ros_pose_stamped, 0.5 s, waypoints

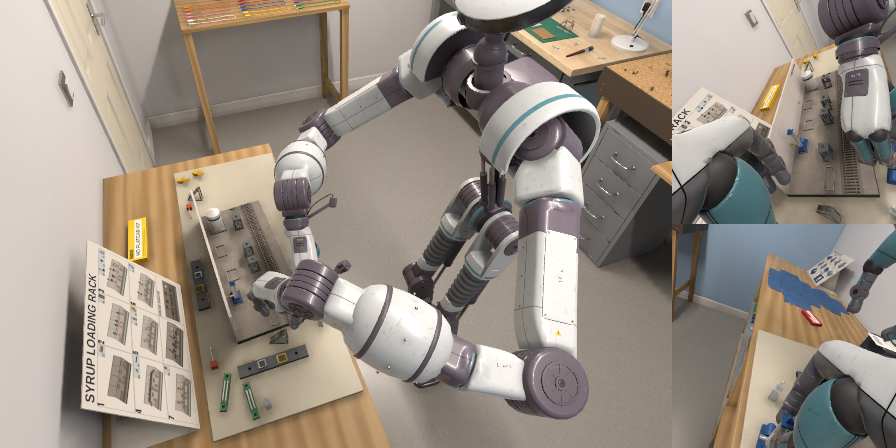R 531 122 959, -10 7 -99, 30 95 4, 1, tips 21 42 153, 24 73 155, 8 54 93. L 641 259 1081, 0 0 -100, -57 82 0, 51, tips 22 -22 153, 30 -93 155, 6 -93 155. Base. Camera 686 809 1958, -21 -64 -74, -95 31 -1
right_pose: {position: {x: 0.5309, y: 0.1217, z: 0.9594}, orientation: {x: -0.152, y: -0.986, z: -0.029, w: 0.054}}
right_gripper: {position: 0.0007}
right_thumb: {thumb_x: 0.0213, thumb_y: 0.0425, thumb_z: 0.1532}
right_index: {index_x: 0.0243, index_y: 0.0728, index_z: 0.1553}
right_middle: {middle_x: 0.0083, middle_y: 0.0542, middle_z: 0.0932}
left_pose: {position: {x: 0.6415, y: 0.2594, z: 1.0813}, orientation: {x: 0.297, y: -0.955, z: 0.001, w: 0.000}}
left_gripper: {position: 0.0509}
left_thumb: {thumb_x: 0.0218, thumb_y: -0.0221, thumb_z: 0.1533}
left_index: {index_x: 0.0301, index_y: -0.0933, index_z: 0.1547}
left_middle: {middle_x: 0.0060, middle_y: -0.0935, middle_z: 0.1546}
base: {forward: 0.0000, left: 0.0000, turn_left: 0.000}

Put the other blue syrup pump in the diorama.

right_pose: {position: {x: 0.5305, y: 0.1218, z: 0.9731}, orientation: {x: -0.153, y: -0.986, z: -0.029, w: 0.054}}
right_gripper: {position: 0.0000}
right_thumb: {thumb_x: 0.0222, thumb_y: 0.0499, thumb_z: 0.1512}
right_index: {index_x: 0.0250, index_y: 0.0652, index_z: 0.1526}
right_middle: {middle_x: 0.0083, middle_y: 0.0532, middle_z: 0.0892}
left_thumb: {thumb_x: 0.0219, thumb_y: -0.0216, thumb_z: 0.1533}
left_middle: {middle_x: 0.0060, middle_y: -0.0939, middle_z: 0.1546}
base: {forward: -0.0001, left: 0.0001, turn_left: 0.000}
